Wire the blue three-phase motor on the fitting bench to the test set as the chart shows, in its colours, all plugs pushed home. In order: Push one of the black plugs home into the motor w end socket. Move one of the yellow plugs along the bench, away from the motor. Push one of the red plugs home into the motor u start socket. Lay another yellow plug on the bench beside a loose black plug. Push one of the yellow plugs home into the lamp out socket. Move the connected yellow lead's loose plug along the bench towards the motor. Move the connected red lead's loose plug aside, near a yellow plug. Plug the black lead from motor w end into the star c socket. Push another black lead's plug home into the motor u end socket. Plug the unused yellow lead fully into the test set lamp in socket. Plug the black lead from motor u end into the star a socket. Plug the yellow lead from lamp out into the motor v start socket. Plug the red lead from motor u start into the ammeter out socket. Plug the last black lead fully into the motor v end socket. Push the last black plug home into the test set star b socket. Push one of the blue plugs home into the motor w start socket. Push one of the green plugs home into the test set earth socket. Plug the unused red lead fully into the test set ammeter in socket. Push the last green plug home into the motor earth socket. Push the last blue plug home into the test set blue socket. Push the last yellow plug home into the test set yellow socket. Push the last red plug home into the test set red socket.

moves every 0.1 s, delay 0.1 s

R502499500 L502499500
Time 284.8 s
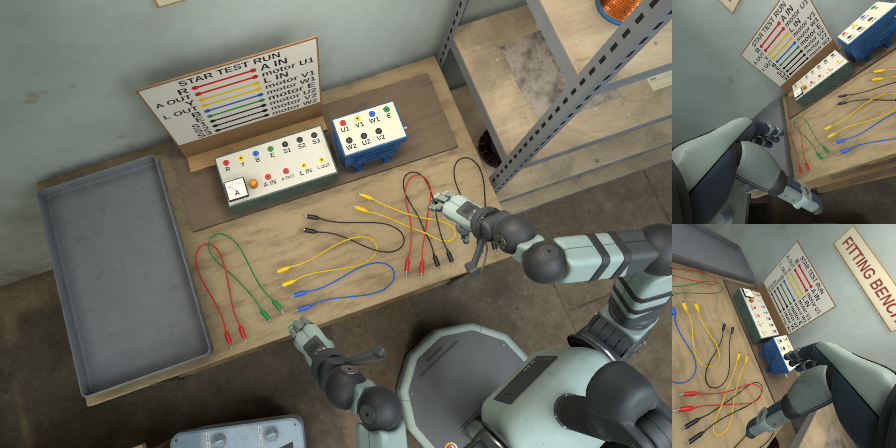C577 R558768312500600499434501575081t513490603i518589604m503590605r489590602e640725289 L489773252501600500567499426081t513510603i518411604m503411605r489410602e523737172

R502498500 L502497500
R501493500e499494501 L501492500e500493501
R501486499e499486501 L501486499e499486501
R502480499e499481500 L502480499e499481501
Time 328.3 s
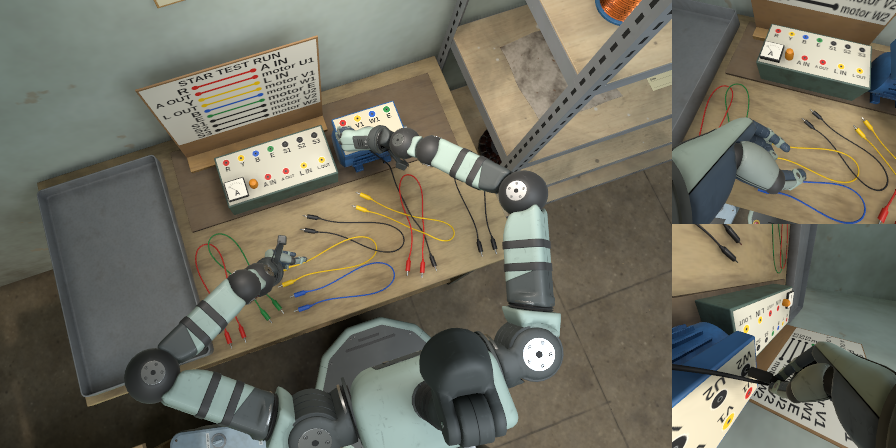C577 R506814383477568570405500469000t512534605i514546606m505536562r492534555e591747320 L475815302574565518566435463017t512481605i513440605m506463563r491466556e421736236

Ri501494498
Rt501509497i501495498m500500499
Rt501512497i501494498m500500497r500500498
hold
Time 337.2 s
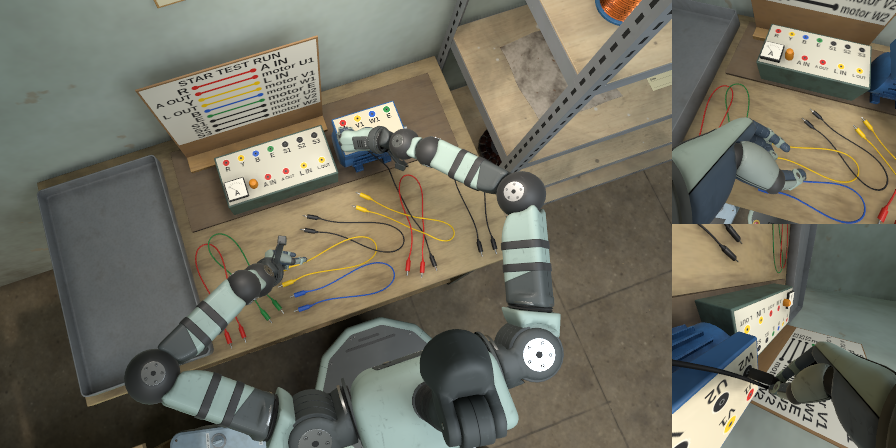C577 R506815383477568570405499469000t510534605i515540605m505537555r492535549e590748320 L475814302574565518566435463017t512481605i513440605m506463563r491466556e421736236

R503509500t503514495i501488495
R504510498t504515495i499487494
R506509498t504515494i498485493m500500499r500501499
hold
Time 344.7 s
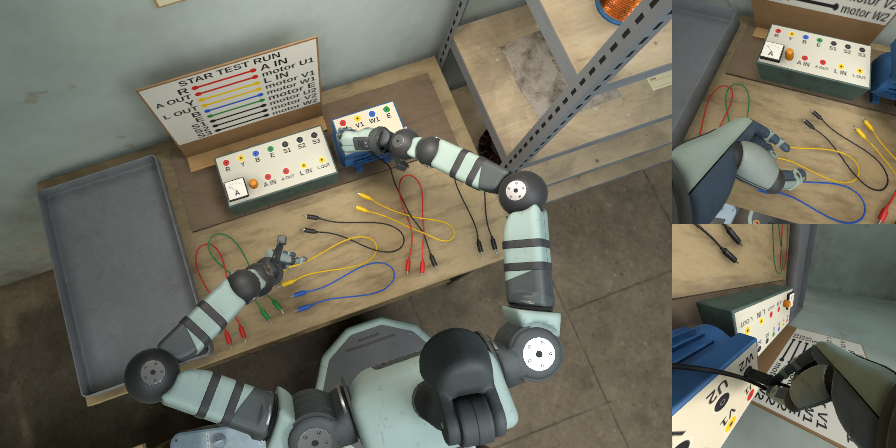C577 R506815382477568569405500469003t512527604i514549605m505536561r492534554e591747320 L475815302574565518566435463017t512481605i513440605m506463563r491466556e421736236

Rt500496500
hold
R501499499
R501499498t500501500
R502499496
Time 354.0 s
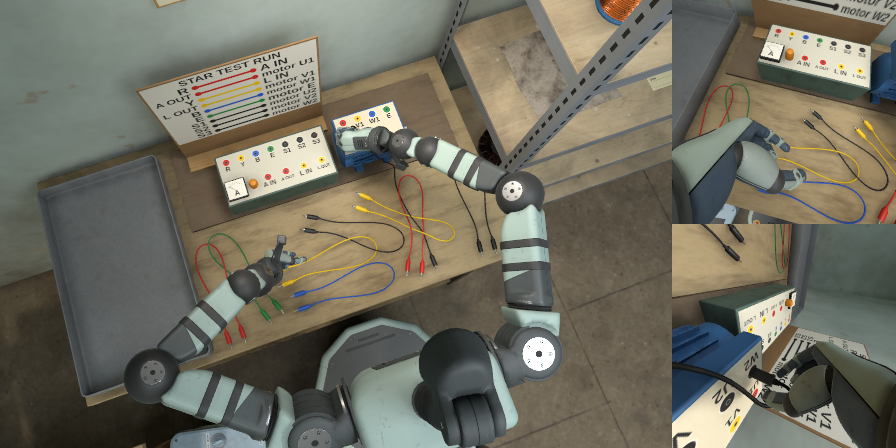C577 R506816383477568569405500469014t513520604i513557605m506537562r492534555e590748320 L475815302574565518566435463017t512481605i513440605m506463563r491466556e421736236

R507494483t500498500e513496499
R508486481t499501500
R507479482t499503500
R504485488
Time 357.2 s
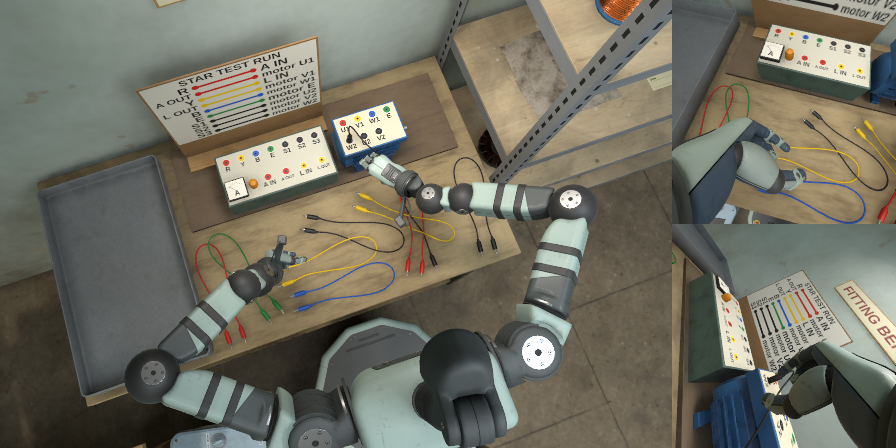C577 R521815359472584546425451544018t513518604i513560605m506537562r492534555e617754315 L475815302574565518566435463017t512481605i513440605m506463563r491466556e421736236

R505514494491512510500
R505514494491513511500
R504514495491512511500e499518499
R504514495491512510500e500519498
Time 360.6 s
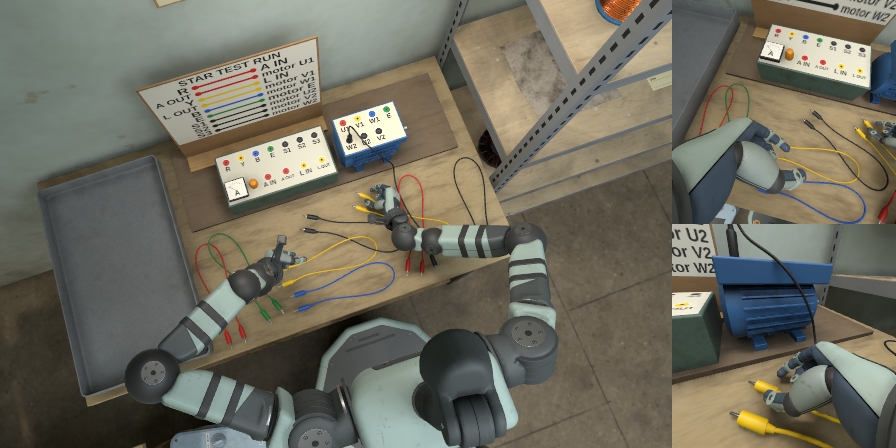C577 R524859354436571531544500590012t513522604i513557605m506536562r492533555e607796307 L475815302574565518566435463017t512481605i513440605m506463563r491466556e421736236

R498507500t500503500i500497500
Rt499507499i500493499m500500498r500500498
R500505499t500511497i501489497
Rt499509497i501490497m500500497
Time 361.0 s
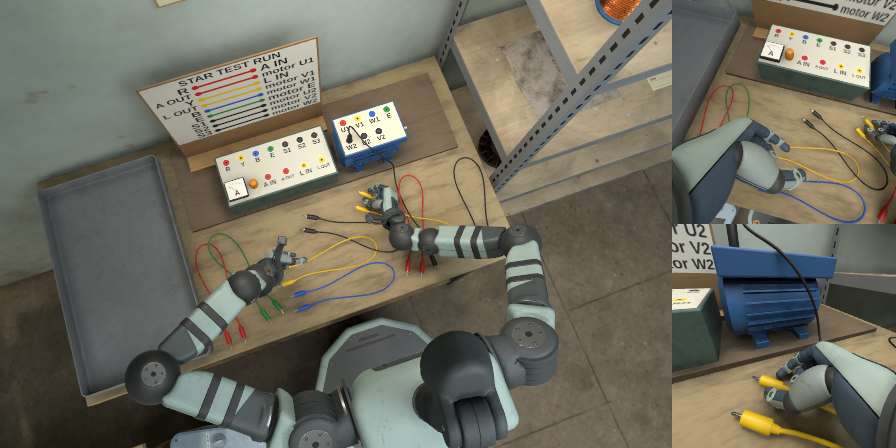C577 R523861355436570532545500589007t514526604i514554605m505536561r492534555e605797306 L475814301574565518566435463017t512481605i513440605m506463563r491466556e421736236

Rt499502500i500498500m500500497r500500498
R501504497t498495502i499505502r500500498
R501500496r500501498
R501498495m500500501r500500501
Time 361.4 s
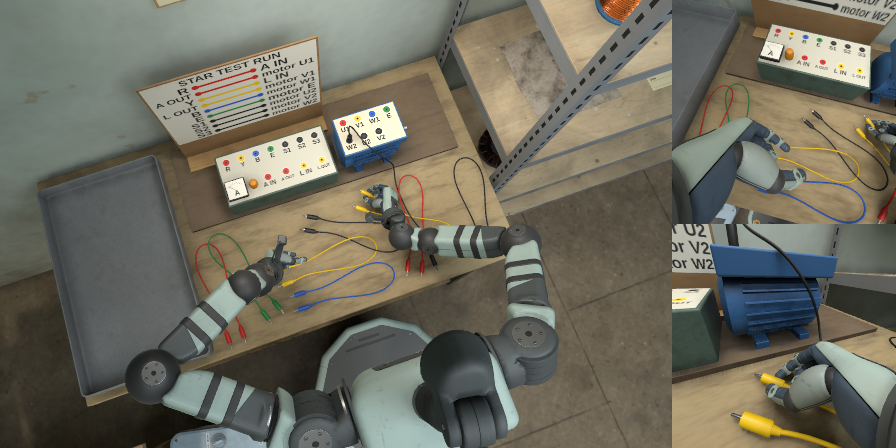C577 R523861355436570532545500589002t515529603i514551604m505536558r492534552e605797306 L475815302574565518566435463017t512481605i513440605m506463563r491466556e421736236

R502499496t498495500m500500503r500500502
R502501498i499502500r500500503
Rm500500502r500500502
hold
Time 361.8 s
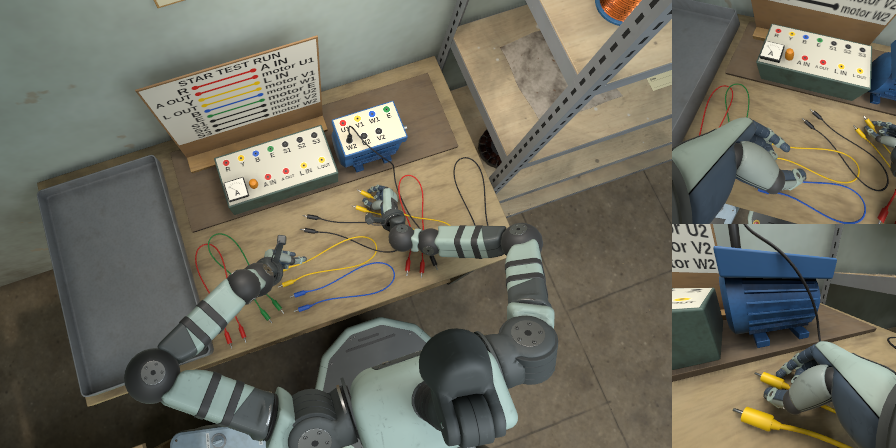C577 R523861354437571532545500589009t514524604i513555605m505536560r492534553e606797307 L475815302574565518566435463017t512481605i513440605m506463563r491466556e421736236

Rm500500501
hold
Rt499505500i500497500
R501502499t500511498i501491498
R501503499t501517495i502485495m500500498r500500498
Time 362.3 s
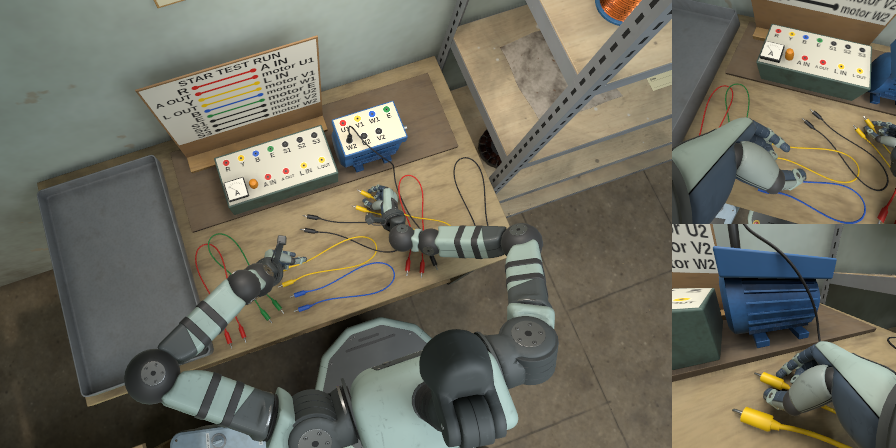C577 R523861354437571532545500589008t514525604i513554605m505536561r492534554e606797307 L475815302574565518566435463017t512481605i513440605m506463563r491466556e421736236

Rt501519493i503482493m500500497
Rt500516494r500500498
R501502498i502485494m500500497r500500498
Rr500500498
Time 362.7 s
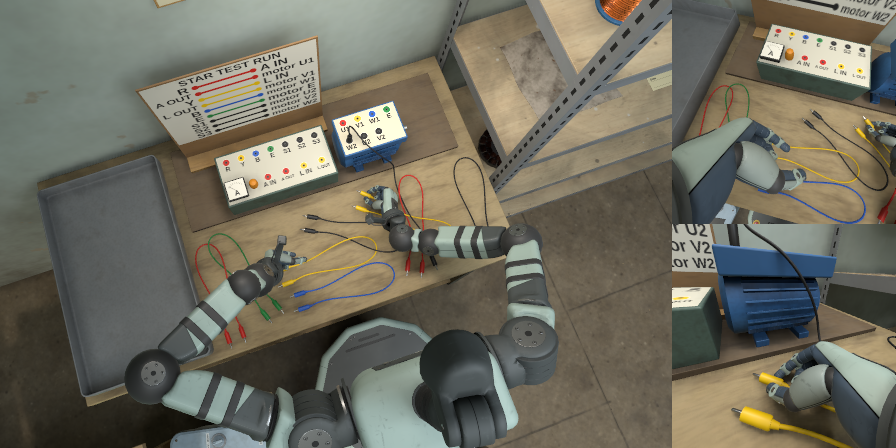C577 R523861354437571532545500589000t515531603i515550604m505536558r492534552e605797307 L475815302574565518566435463017t512481605i513440605m506463563r491466556e421736236

Rm500500497r500500498
Rr500500498
Rt500511497i501488496
R501500498t500504499i500496499m500500501r500500501
R500499499500500499500t500499500i500501500
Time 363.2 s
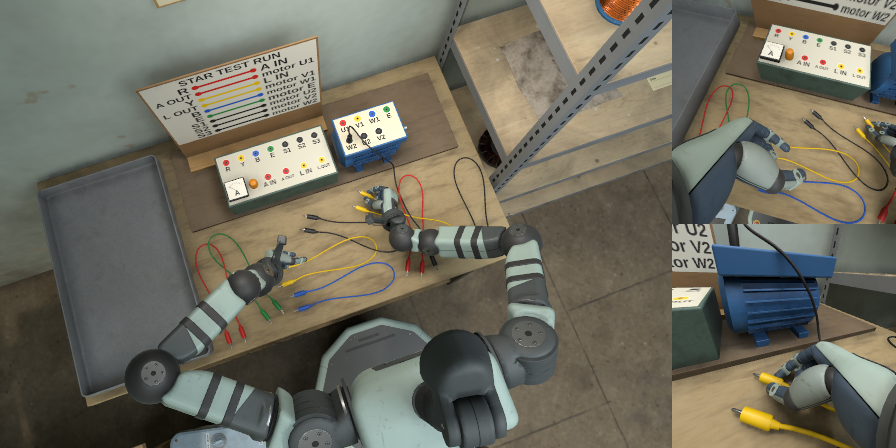C577 R523861354437570532545500589000t515531603i515550604m505536555r492534549e606797307 L475815302574565518566435463017t512481605i513440605m506463563r491466556e421736236

R500499500497500494500
R500498501495500489500t500499500
R501500501496500492500
R501502500
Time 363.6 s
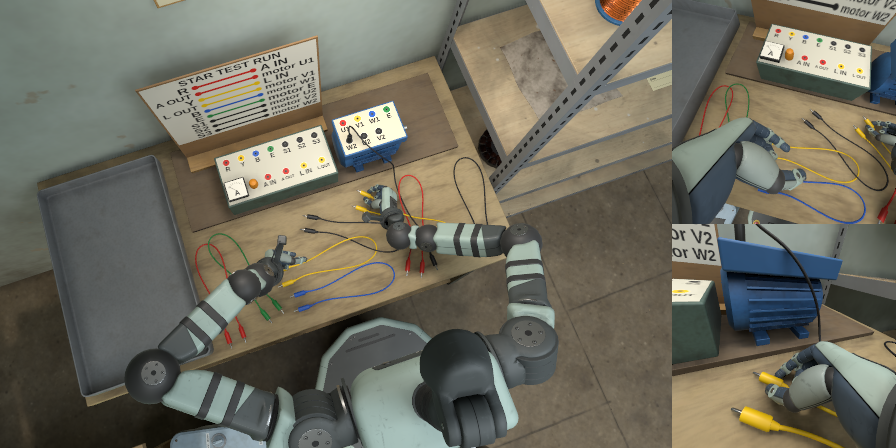C577 R523861354443577529545500589003t515529603i515552605m505536556r492534551e605797306 L475815302574565518566435463017t512481605i513440605m506463563r491466556e421736236

hold
Rt499501499
R501503500
hold
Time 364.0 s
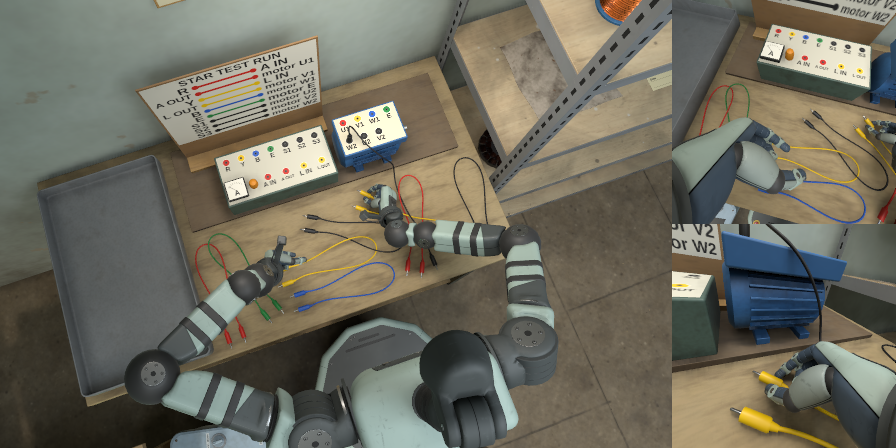C577 R523861354445579528545500589003t516528603i515552604m505536556r492534551e605797306 L475814302574565518566435463017t512481605i513440605m506463563r491466556e421736236

Rt497498501i498504501m500500505r500500504
Rt498504499i499498499
Rt499511497i500491497m500500502r500500501
Rt500516495i501486495m500500497r500500498
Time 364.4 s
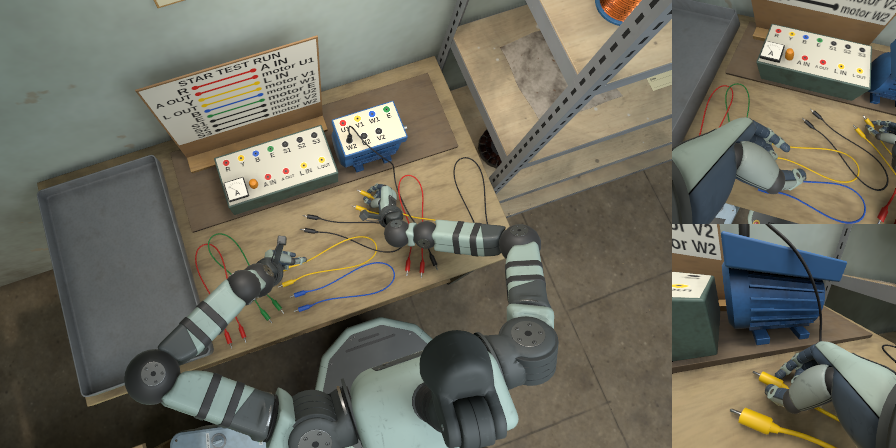C577 R523861355445578528545500589003t515528603i514551604m505536560r492534554e605797306 L475815302574565518566435463017t512481605i513440605m506463563r491466556e421736236

Rt500514495m500500497
Rt500514495i502486495m500500497r500500498
Ri502486495m500500497r500500498
Rr500500498
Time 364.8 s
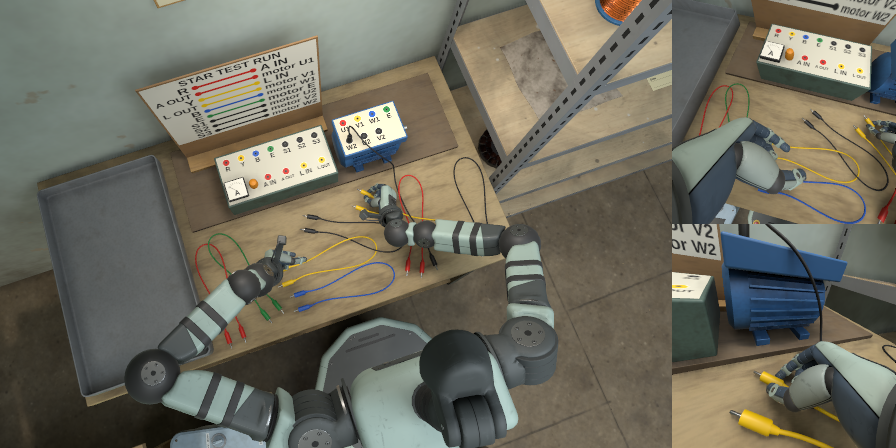C577 R523861355445578528545500589000t515530603i514550604m505536557r492534552e605797306 L475815302574565518566435463017t512481605i513440605m506463563r491466556e421736236

Rm500500498r500500498
hold
Rt500515494m500501498r500501498
Rt500513495i502487495m500501499
Rt500506498i501494498r500500499
Rt500499500i499500500m500499501r500499501
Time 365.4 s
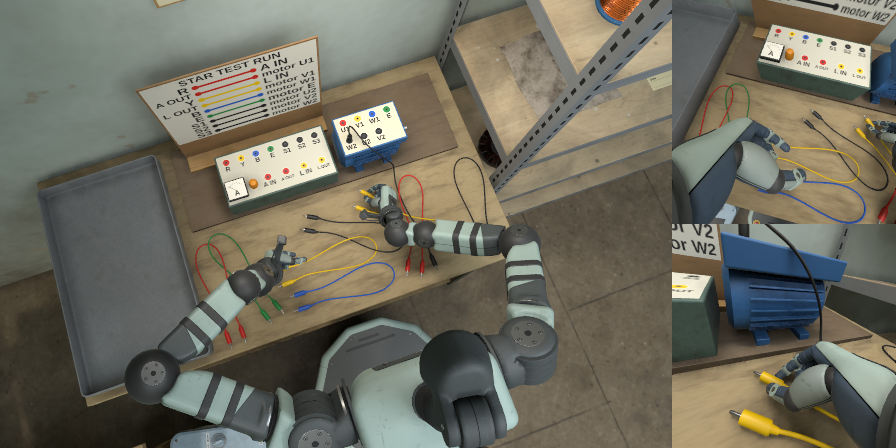C577 R523861355445578528545500589001t515530603i514550604m505537553r492535548e605797306 L475815302574565518566435463017t512481605i513440605m506463563r491466556e421736236

R501503498i500501500
Rt500499500
Ri500502500
Rt499498500i499503500
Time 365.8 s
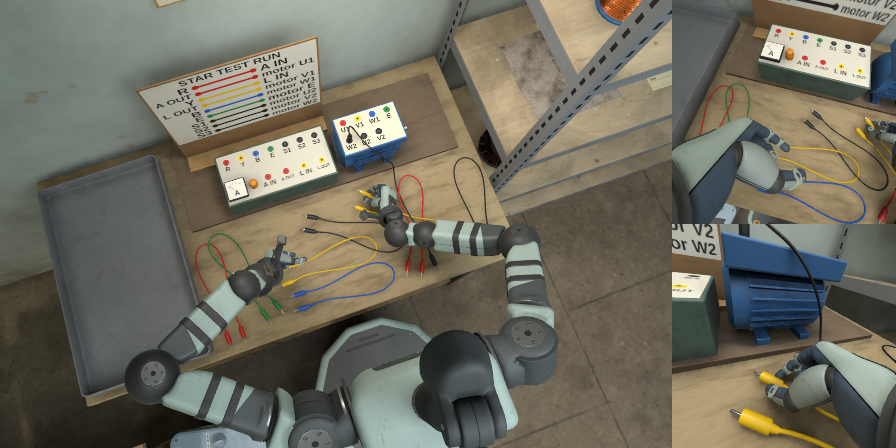C577 R523861355445578528545500589002t515529603i514551604m506536554r492534549e605797306 L475815302574565518566435463017t512481605i513440605m506463563r491466556e421736236

Rt499493500i499508501m500500502r500500501
Rt497489501i498511502m500500505r500500504
Rt497488501i498513502m500500505r500500505
Rt496489501i498514502m500500505
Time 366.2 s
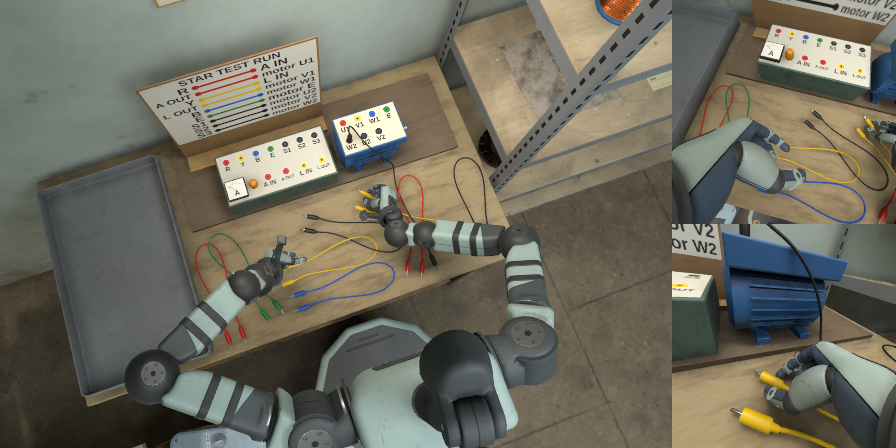C577 R523861354445578528545500589007t515524603i514553604m506536556r492534550e605797306 L475815302574565518566435463017t512481605i513440605m506463563r491466556e421736236

Rt496491501i498514501m500501504r500500503
Ri498512501
Rt496496501i498510501
Rt498502500i499501500
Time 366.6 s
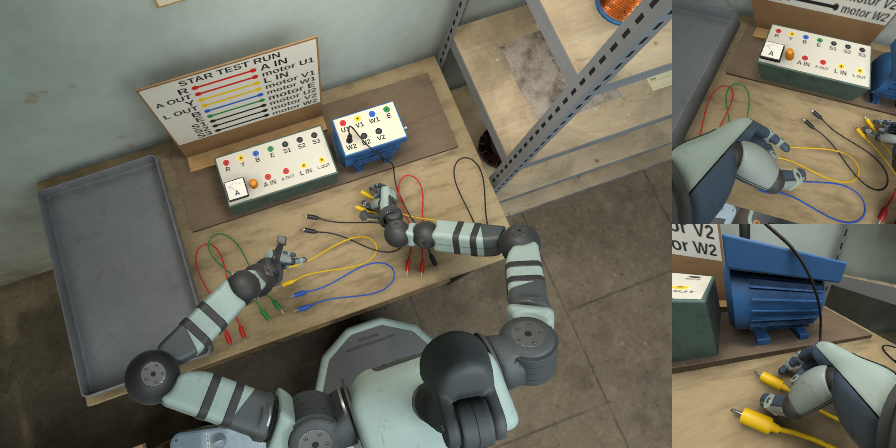C577 R523861355444578528545500589021t514516604i513563605m506537562r492534555e605797306 L475814302574565518566435463017t512481605i513440605m506463563r491466556e421736236

Rt499511499i500491499m500500499r500500499
R503502498t500518496i501483497m500500497r500500497
R506498497t500521494i502479495
R508493495t500514496m500500497e509500497
R509488495t499488502i499510502m500500502r500500503
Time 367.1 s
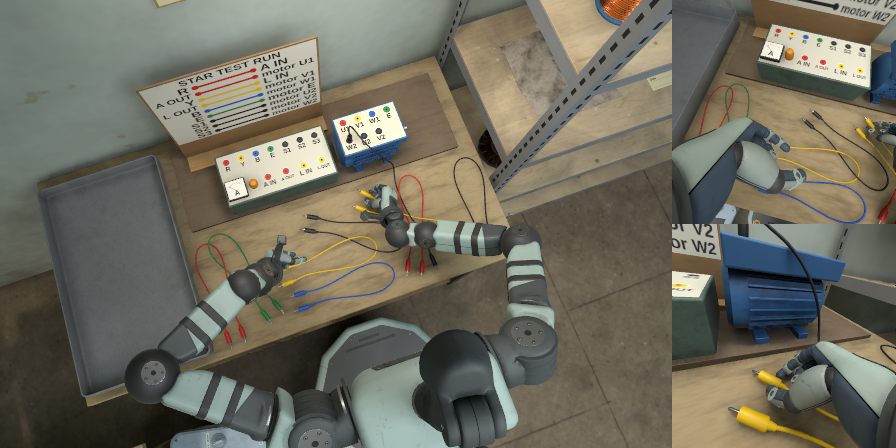C577 R524861354445579527545500589002t514530602i514551603m506537560r492534553e606797306 L475815302574565518566435463017t512481605i513440605m506463563r491466556e421736236

R509488494t499485503i499512503m500500502
R506492497t499484503i498513503
Rt500495501i500504501m500500502
Rt500501500i500499500
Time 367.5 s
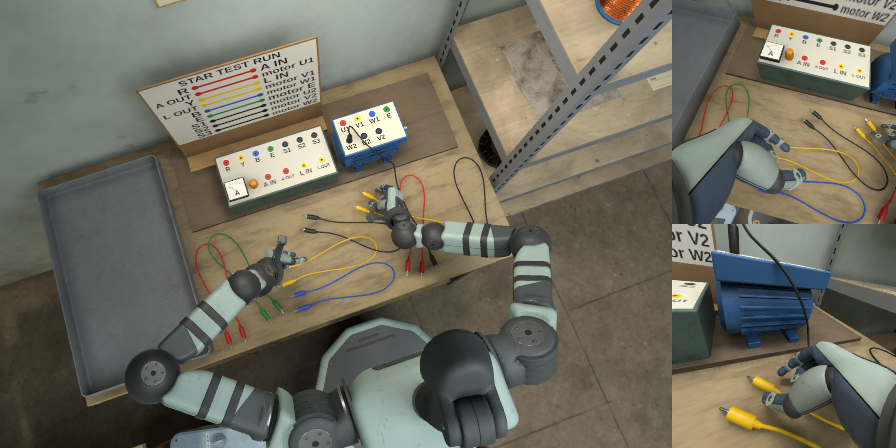C577 R527856352445579528545500589019t512517605i513562606m506537561r492534556e610796305 L475814302574565518566435463017t512481605i513440605m506463563r491466556e421736236

Ri500497499
R500499501501500501500
R499498505502501503500
R498501507502502505500
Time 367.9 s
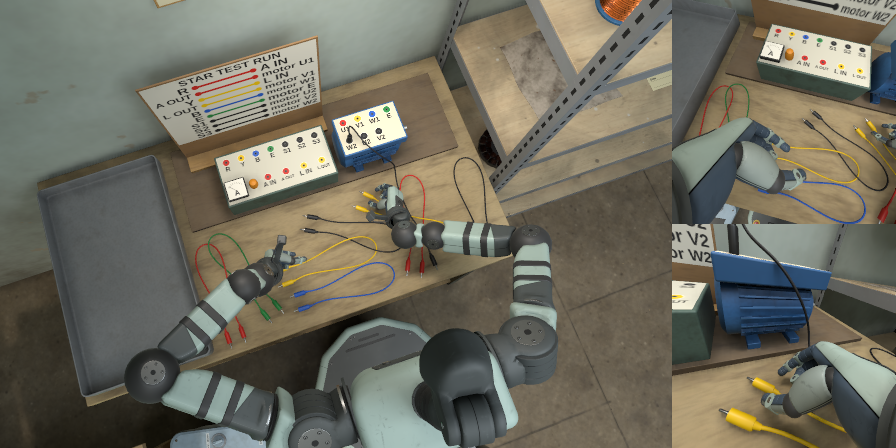C577 R527856353444578528545500589018t513518605i513560605m506537562r492534556e610796306 L475815302574565518566435463017t512481605i513440605m506463563r491466556e421736236

R498505507503502505500
R498507504503501505500
R500508502503501505500
R502506502
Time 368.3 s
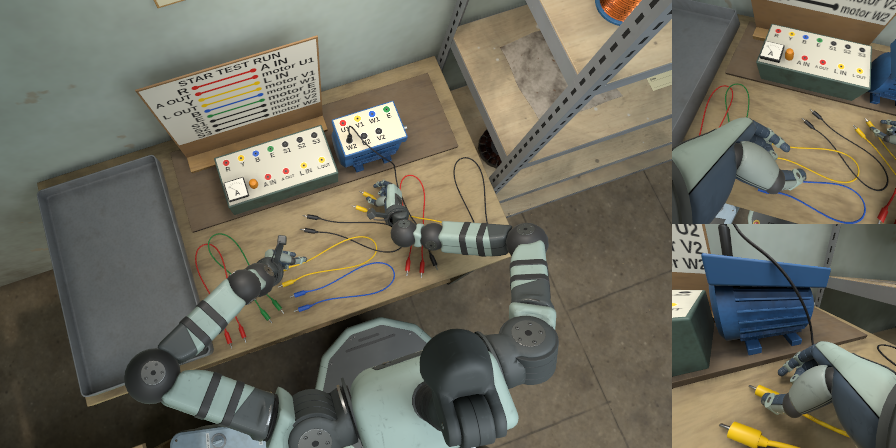C577 R526858356440573532547500588018t513518605i513560605m506537562r492534556e608796306 L475815302574565518566435463017t512481605i513440605m506463563r491466556e421736236

R503502503
R505500505
R506500507
R505500507
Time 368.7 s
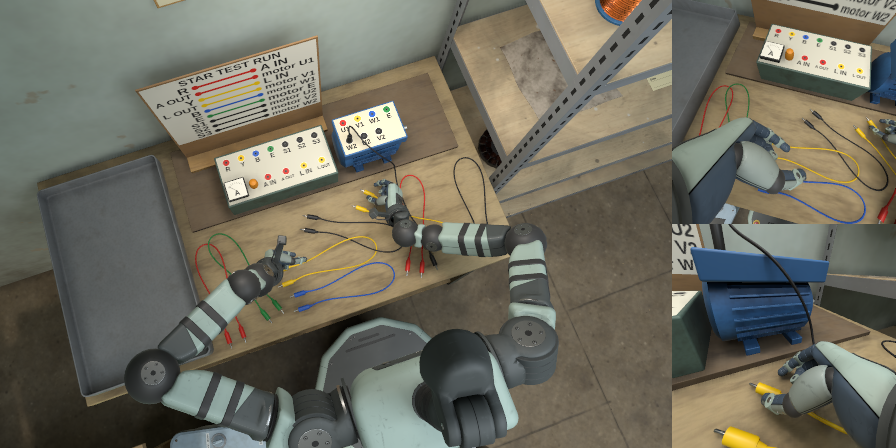C577 R527860358438571534548500588018t513518605i513560605m506537562r492534556e608796306 L475815302574565518566435463017t512481605i513440605m506463563r491466556e421736236

R504500506
R503496503t500501499
R500490498t500501500
R503489491
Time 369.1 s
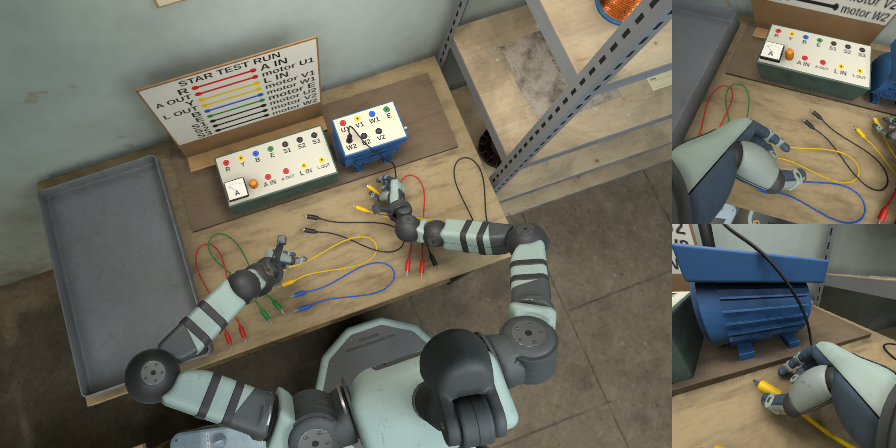C577 R528859361438571534548500588018t513518605i513560605m506537562r492534556e609795306 L475815302574565518566435463017t512481605i513440605m506463563r491466556e421736236

R510490484
R511493485500500501500
hold
hold
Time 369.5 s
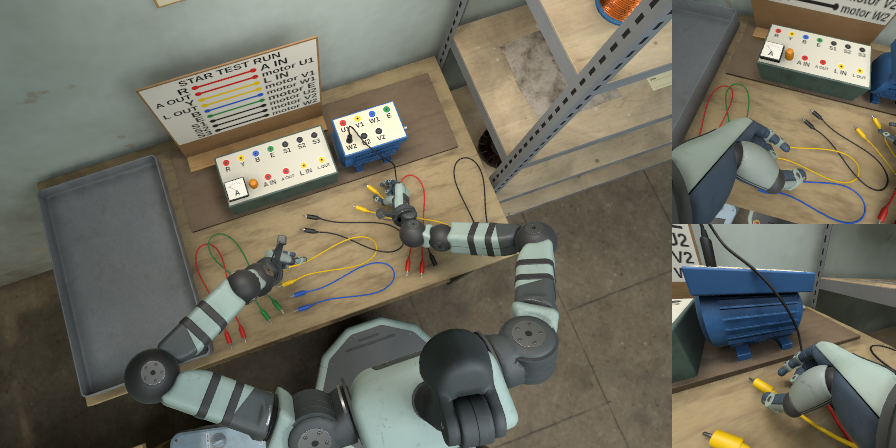C577 R531855356438571534548500588017t513519605i513560605m506537562r492534556e613793306 L475815302574565518566435463017t512481605i513440605m506463563r491466556e421736236

R500500499
hold
hold
R500499499500501500500t500501500
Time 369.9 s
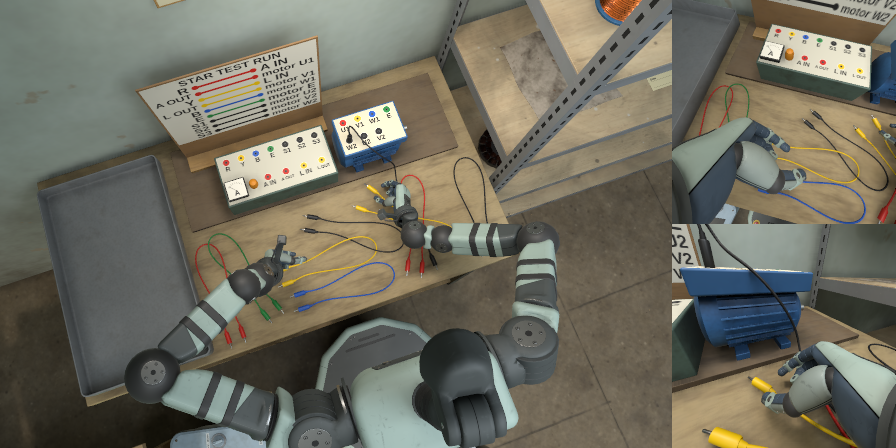C577 R531855356438571534548500588017t513519605i513560605m506537562r492534556e613793306 L475815302574565518566435463017t512481605i513440605m506463563r491466556e421736236

R499494500500502499500i500499500
R498489501499503498500t500506499i501494499m500500499r500500499
R496488504498504497500t500502500i500499500m499500500r499500500
R494492507498505497500t500503500i500498500
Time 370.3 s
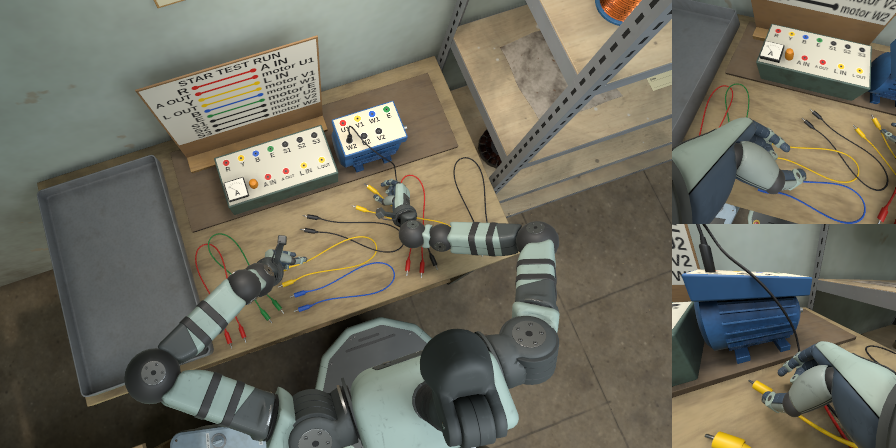C577 R531853356440572535550500587014t513521605i513559605m506537562r492534556e613793307 L475815302574565518566435463017t512481605i513440605m506463563r491466556e421736236

R493500507499505497500t501509498i501492498m500500499r500500499
R494509505498505497500t500501500i500499500m501500500r501500500
R497514504498505497500t499497500m500500501
R499514502498505497500i499504501m500500501
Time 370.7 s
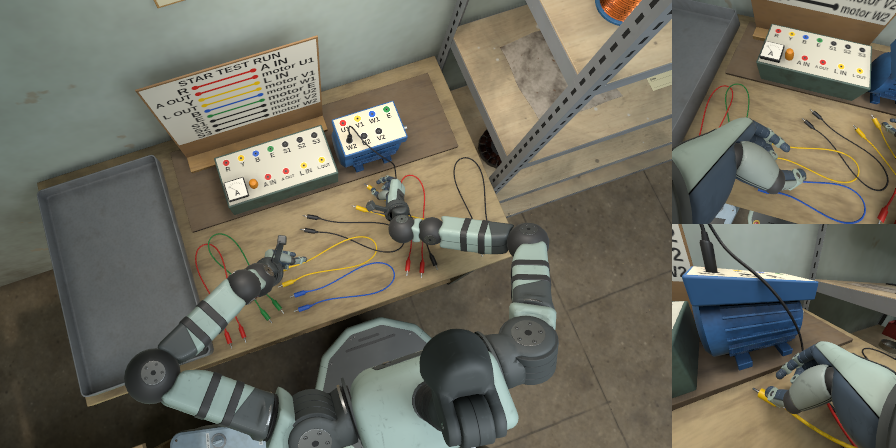C577 R528853359446576537556500583005t514527604i514553604m505537562r492534555e608796306 L475815302574565518566435463017t512481605i513440605m506463563r491466556e421736236

R500514500499504498500
R500513499499504498500
R501510499
R501508499
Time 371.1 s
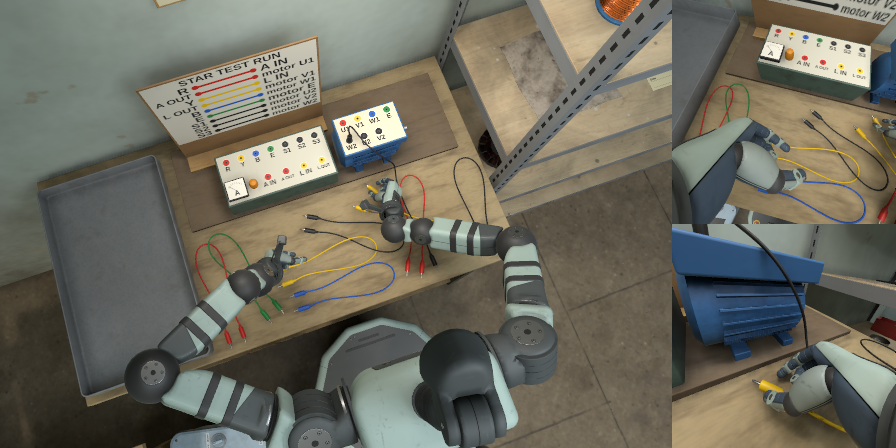C577 R528860360451579538562500579012t512522604i513557605m505537563r492534555e603799305 L475815302574565518566435463017t512481605i513440605m506463563r491466556e421736236

hold
R501506499
hold
Ri499501501
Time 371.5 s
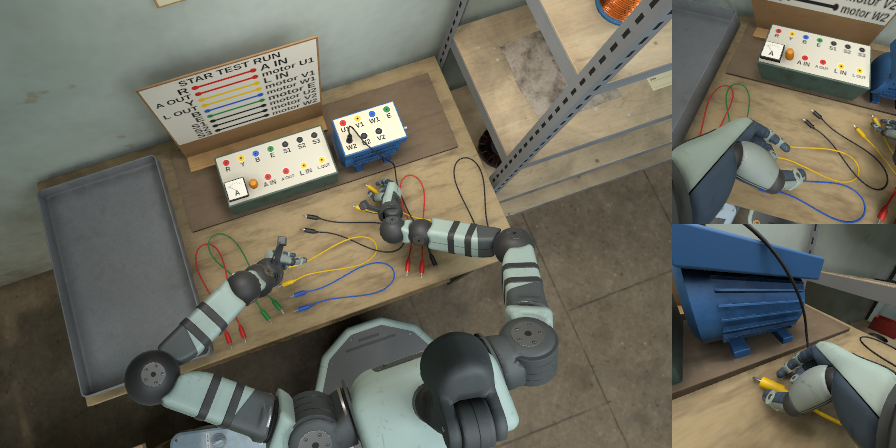C577 R528861360451578539562500578012t514522604i513556605m505537563r492534555e602800305 L475814301574565518566435463017t512481605i513440605m506463563r491466556e421736236

R501505499t498500501
R501501497i499502501
R502498495t497500500
R502499496t497499500
